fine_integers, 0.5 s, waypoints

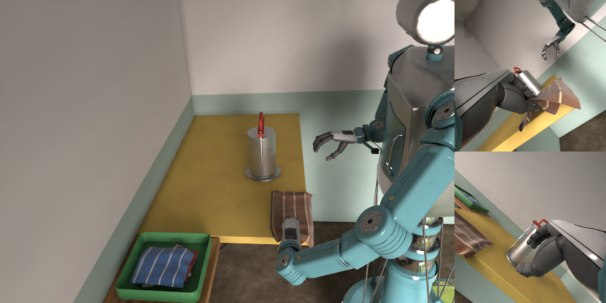R 312 -230 119, 66 8 -74, 74 9 67, 49, tips 15 15 124, 21 79 125, 4 79 125. L 434 124 30, 6 -73 -68, -5 68 -73, 0, tips 13 -37 126, 21 -50 126, 4 -50 125. Base. Camera 436 1080 865, 17 -86 -48, -99 -15 -8
31226,-22994,11907,16920,19176,7368,4921,1455,1499,12418,2104,7894,12533,382,7945,12540,43445,12422,2987,-1134,28444,-12400,0,1312,-3697,12582,2074,-5023,12561,411,-4982,12527,0,0,0

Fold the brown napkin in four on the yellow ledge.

31235,-23015,11884,16925,19177,7366,4932,1468,1473,12418,2100,7915,12534,386,7954,12538,43388,8736,7496,-1231,29599,-9681,0,1710,-5945,11807,1968,-3846,12131,450,-4479,12273,-3,-15,3
